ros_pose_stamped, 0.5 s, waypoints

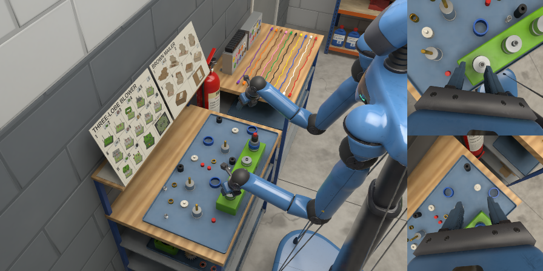R 570 -350 263, 31 -28 -91, -67 -75 0, 55. L 510 96 142, 29 -31 -91, -73 -68 0, 44. Base. Camera 245 1104 1557, 25 -66 -71, -94 -34 -2
right_pose: {position: {x: 0.5695, y: -0.3497, z: 0.2632}, orientation: {x: 0.912, y: -0.347, z: 0.202, w: 0.079}}
right_gripper: {position: 0.0550}
left_pose: {position: {x: 0.5101, y: 0.0961, z: 0.1417}, orientation: {x: 0.896, y: -0.389, z: 0.199, w: 0.085}}
left_gripper: {position: 0.0436}
base: {forward: 0.0000, left: 0.0000, turn_left: 0.000}

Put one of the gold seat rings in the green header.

right_pose: {position: {x: 0.5695, y: -0.3503, z: 0.2630}, orientation: {x: 0.913, y: -0.347, z: 0.202, w: 0.078}}
left_pose: {position: {x: 0.5100, y: 0.0956, z: 0.1418}, orientation: {x: 0.896, y: -0.389, z: 0.199, w: 0.085}}
base: {forward: 0.0701, left: -0.0666, turn_left: -0.053}
